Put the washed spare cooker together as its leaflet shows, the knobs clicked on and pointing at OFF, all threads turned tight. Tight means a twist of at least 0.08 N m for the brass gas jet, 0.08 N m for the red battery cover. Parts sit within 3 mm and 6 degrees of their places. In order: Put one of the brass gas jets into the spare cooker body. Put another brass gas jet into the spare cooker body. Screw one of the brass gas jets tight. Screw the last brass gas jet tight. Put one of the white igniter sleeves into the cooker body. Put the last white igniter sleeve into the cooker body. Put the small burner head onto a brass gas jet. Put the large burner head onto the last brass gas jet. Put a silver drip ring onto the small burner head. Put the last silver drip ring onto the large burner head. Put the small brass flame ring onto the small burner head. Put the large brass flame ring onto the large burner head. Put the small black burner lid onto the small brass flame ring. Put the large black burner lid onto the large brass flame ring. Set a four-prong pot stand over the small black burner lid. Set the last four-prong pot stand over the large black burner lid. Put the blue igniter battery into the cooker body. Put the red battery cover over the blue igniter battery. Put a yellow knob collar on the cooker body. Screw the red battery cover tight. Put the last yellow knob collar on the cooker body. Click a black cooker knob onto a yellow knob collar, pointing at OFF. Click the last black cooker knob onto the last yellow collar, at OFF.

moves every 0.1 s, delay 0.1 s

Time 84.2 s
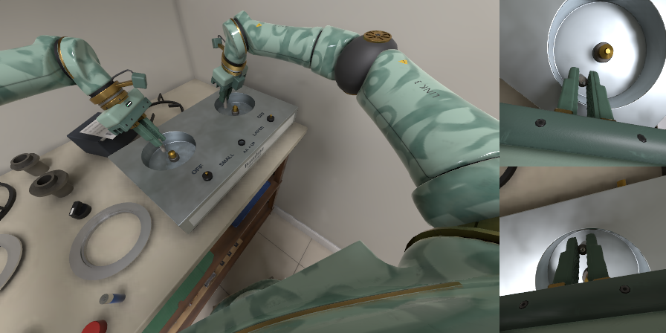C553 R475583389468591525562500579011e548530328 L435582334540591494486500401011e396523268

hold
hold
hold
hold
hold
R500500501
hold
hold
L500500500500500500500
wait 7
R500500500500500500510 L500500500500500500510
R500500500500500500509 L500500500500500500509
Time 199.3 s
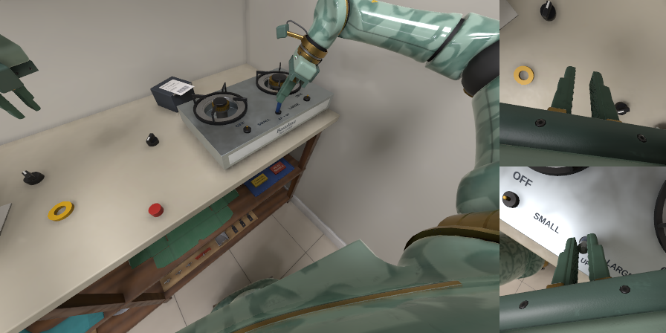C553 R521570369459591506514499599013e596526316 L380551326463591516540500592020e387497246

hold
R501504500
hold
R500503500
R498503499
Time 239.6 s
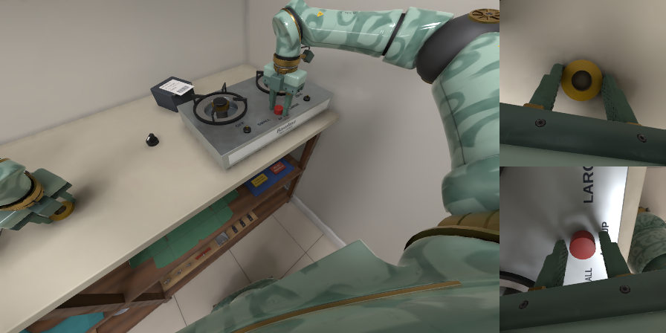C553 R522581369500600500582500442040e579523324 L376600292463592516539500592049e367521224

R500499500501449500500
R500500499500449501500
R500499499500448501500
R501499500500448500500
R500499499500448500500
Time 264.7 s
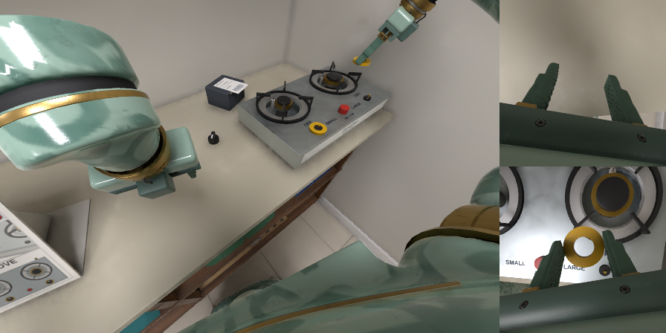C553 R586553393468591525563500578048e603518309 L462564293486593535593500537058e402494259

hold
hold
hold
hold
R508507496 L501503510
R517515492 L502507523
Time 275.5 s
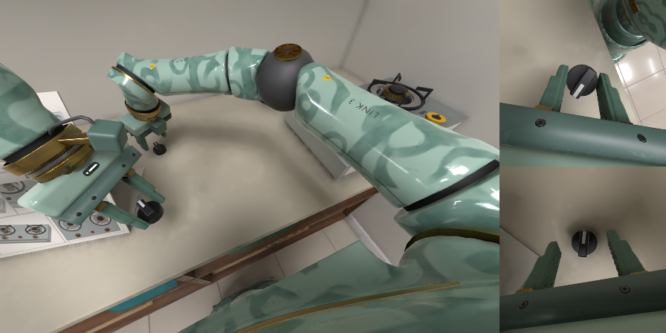C553 R425591344468593518549500587058e512532316 L456567278536593490474500404036e376517243

R500515499
R500507499
hold
hold
R501499500500500500466
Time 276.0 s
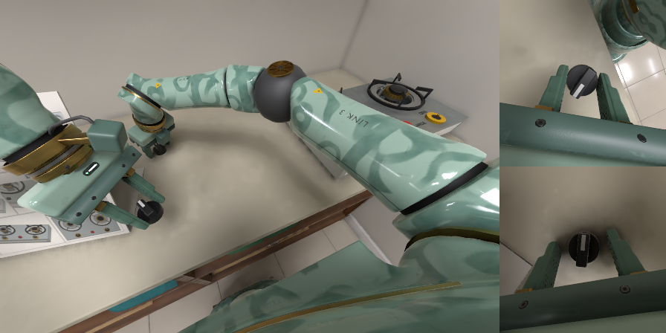C553 R424598344468593518549500587058e511536316 L456567278536593490474500404036e376517243

hold
hold
hold
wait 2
R503489500
R507478501500499500500
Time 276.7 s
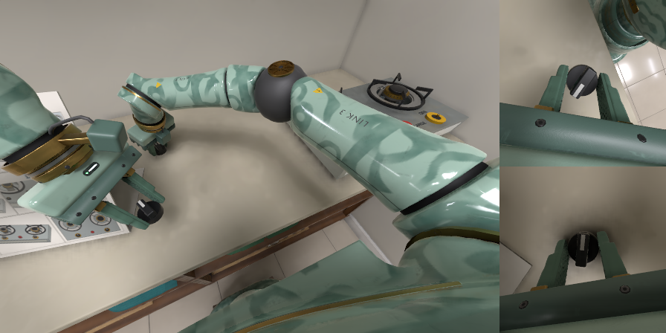C553 R424598344468593518549500587036e511536316 L456567278536593490474500404036e376517243

R521473504
R535473507500498500500
R544474509500497500500
R547475510
R549477510499497499500
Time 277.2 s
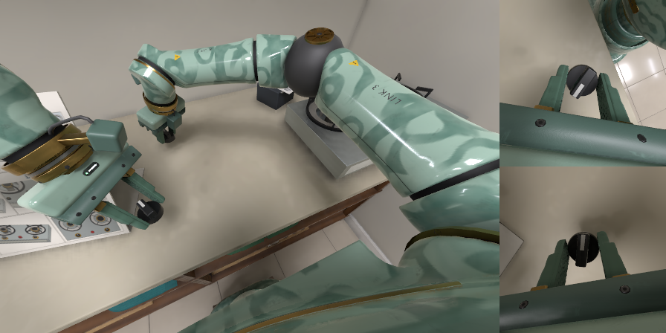C553 R437585346466592518547499588036e526527323 L456567278536593490474500403036e376517243

R549479510499497499500 L502499501
R550480510499497499500 L509500507
R550480510499497500500 L518500515
R550480510499497500500 L528500524
R550481511500497499500 L534499530
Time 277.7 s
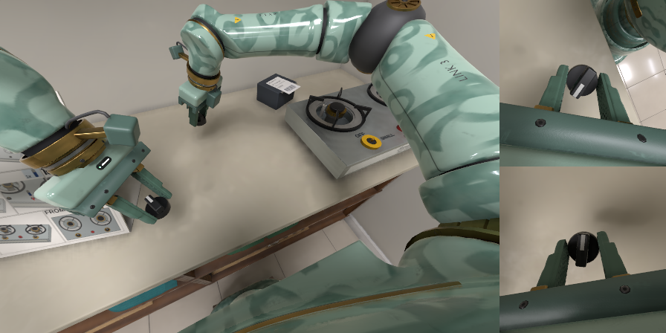C553 R463574352466592516542500591036e553520327 L460567281536593490474499404036e379517248

R550482511500496499500 L537499533
R550482510 L537499533
R550481510499497500500 L538499533
R551482510499497500500 L538499533
R550482511500497500500 L537500533
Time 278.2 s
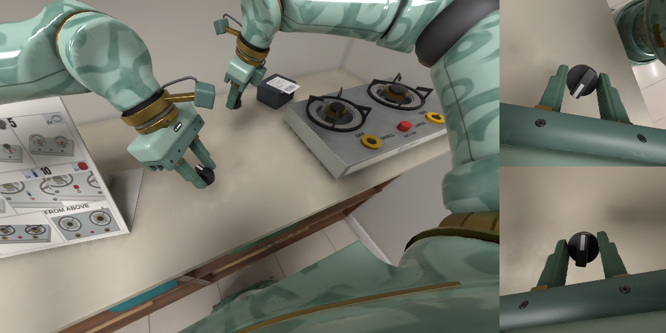C553 R489564357465593514537500593036e576516323 L479567298536593489474499404036e397516267

R548484511500498499500 L535500531
R540487508500498499500 L529499526
R529490505 L521499519
R515494503 L510499509
R505498501
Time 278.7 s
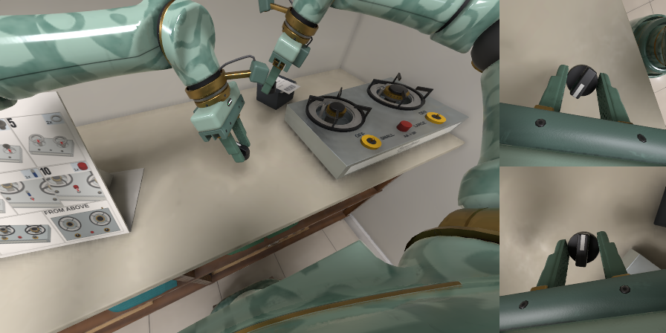C553 R512557362464593513534500594036e592516317 L495567313536593489474499404036e416516277

L499499500501499500500
hold
hold
hold
B501497493
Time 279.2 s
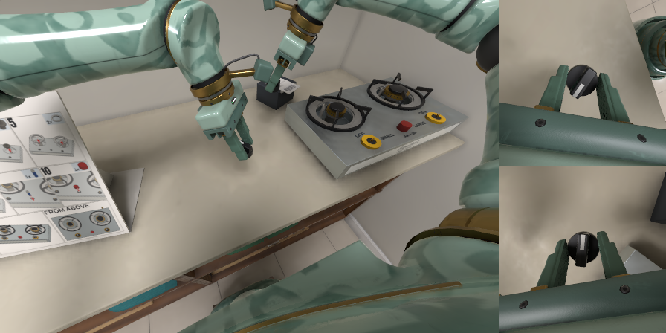C553 R513557362465593513534500594036e592516316 L496567313536593490474500403036e417516277

B502491479
B503485464
B503480451
B504476441
B505473433
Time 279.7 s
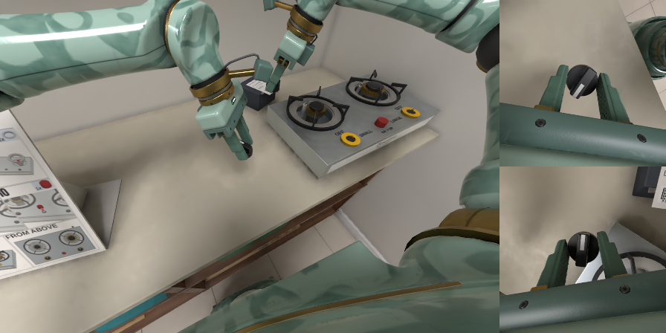C553 R513557362465593513534500594036e593516316 L496567313536593490474500403036e417516277

B505471428
B505470427
B505470429
B504473435
B504477444
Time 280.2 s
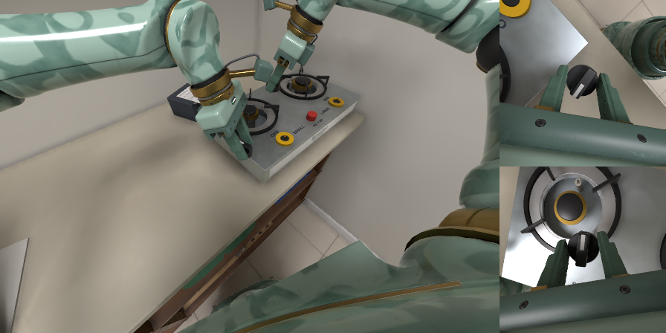C553 R513557362465593513534500594036e592516316 L496567313536593490474500403036e417516277

B503482456
B502487469
B501493484
hold
hold
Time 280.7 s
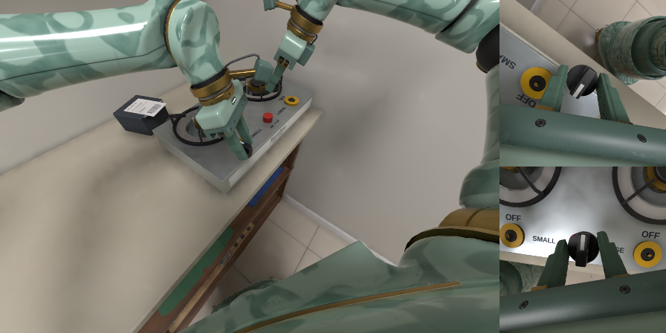C553 R513557362464593513534500594036e592516316 L496567313536593490474500403036e416516277

hold
hold
R510505507 L498501510
R519511516 L494502521500501500500
R529517525500501500500 L492504530
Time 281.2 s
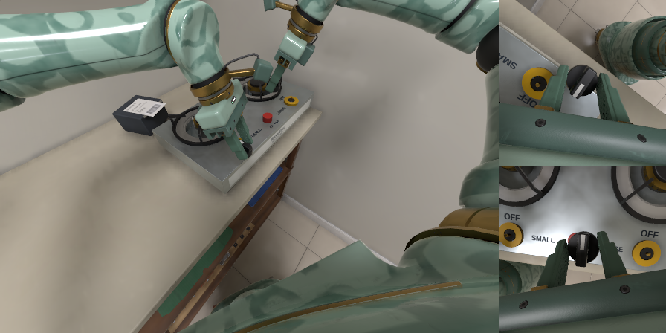C553 R514557363465593513534499594036e593517316 L495567315536593490474500403036e418516278

R535520529 L492505534501502500500
R536520530500501500500 L493504528
R534519528500502500500 L495502519
R526514522 L497500509
R517509515 L499499502500500500500
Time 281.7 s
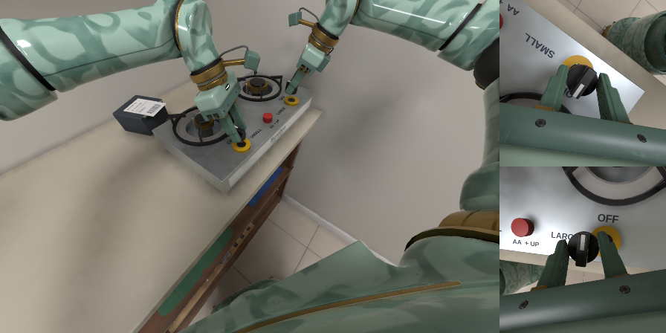C553 R532568378465593513535501593036e597522315 L491570329536593490472500404036e425519280

R508504507
hold
hold
hold
R496503501 L504505499
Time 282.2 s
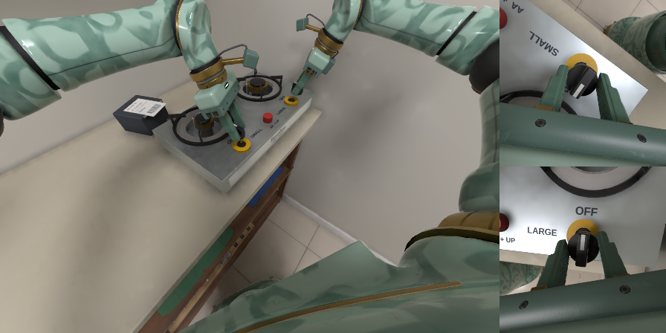C553 R537570382465593513536500593036e597524315 L491570330536593489472500404036e425519280

R492506502 L507509498500499500500
R493508502 L506510498
R496507501 L502509498
R499507500 L501508499
R500506499 L500506500
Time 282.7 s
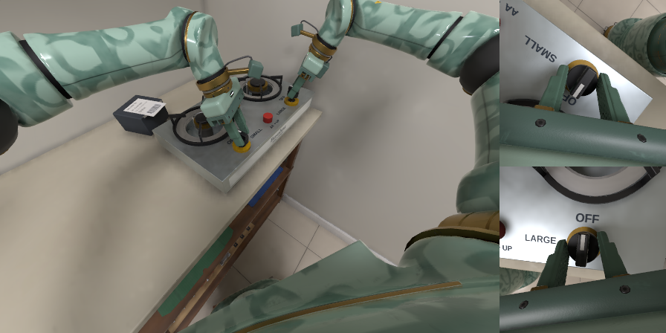C553 R534574383465593513536500593036e595525317 L493574330536593490473500404036e426521281

R500504499 L500504500
hold
hold
hold
hold
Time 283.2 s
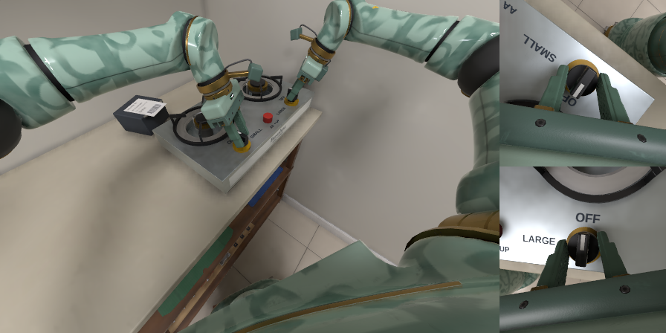C553 R534576383465593513536500593036e595526317 L493576330536593490473500404036e426522281

R501499500
hold
R501499500
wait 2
R500503500 L500503499
R500507500 L500506499
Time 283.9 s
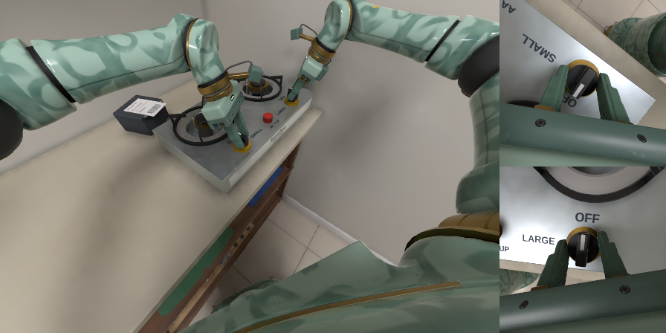C553 R534576383465593513536500593036e595526317 L493576330536593490473500404036e426522281

R501509500 L500508500
R501508500 L500509500
R501508500 L500511500
R500510500 L500511500
L500512500
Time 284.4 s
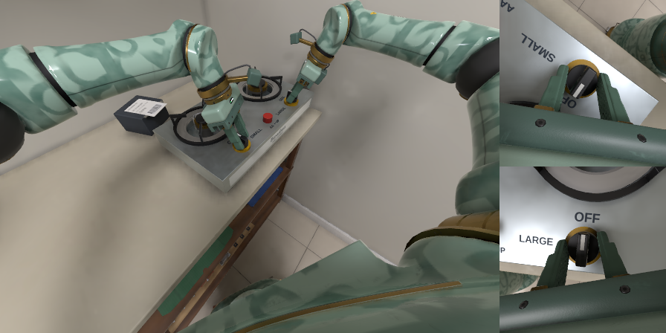C552 R534578384465592515536499593036e596527317 L493577330537592491473501404036e425524282

R501509501 L500511500
R501506501 L500508500
R501502501 L500505500
R501499501 L500502500
R501496501 L500499500
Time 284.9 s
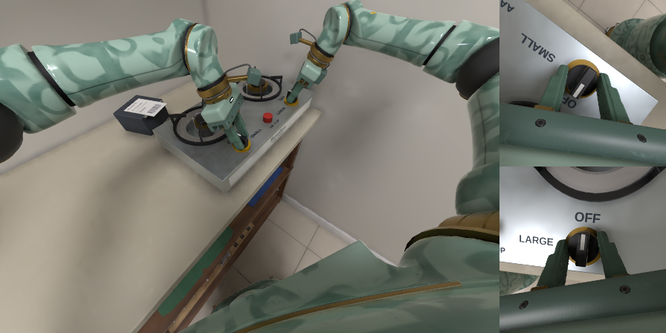C553 R534578383465593514536500593036e596527317 L493577330537592491473501404036e425523281

R501494501 L500497500
R501493500 L500496500
hold
hold
R500499499500500500500 L500499499500500500500
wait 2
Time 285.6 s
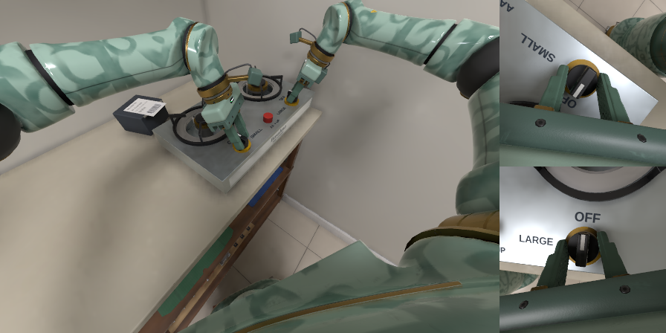C553 R534578383466593513536500593036e596526316 L493577329536593491473501404036e425523281

hold
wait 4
R500499499500500500512 L500499499500500500512
hold
hold
hold
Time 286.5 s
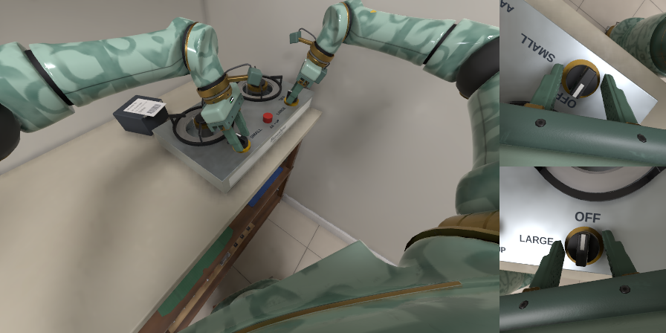C553 R534577383466593513536500593048e595527317 L493577329536593491473501404048e425523281

R500497500 L500497500
R501485500500500501500 L501485500499500500500
R502472499 L500473498
R503464495 L495466491
R505462488500500500522 L489466483500500501522
R509464476 L482470471
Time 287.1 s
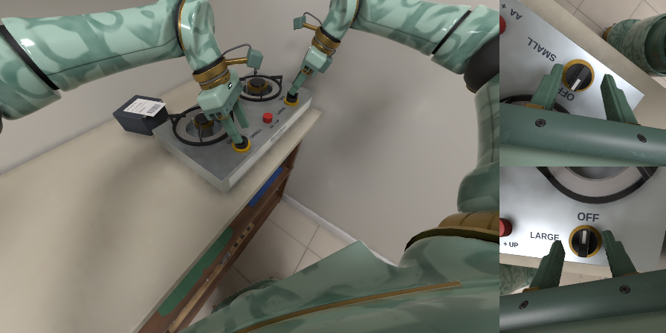C553 R535568382465593513536500593048e596523316 L492567328536593490473500404048e424517280

R514468467 L477474461
R516472462500500499500 L473478456
R515477462 L472481455
R513483468 L472484455
R510489477 L473486457499500500500
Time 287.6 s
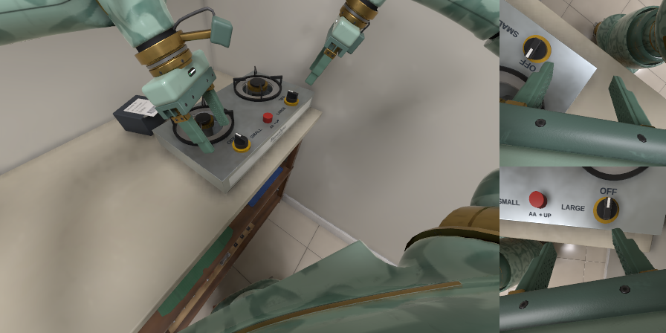C553 R541552366465593514536499593070e607520306 L480554309536593491473501404070e405509269

R505495487 L478489464
L484493474
L491497486
hold
hold
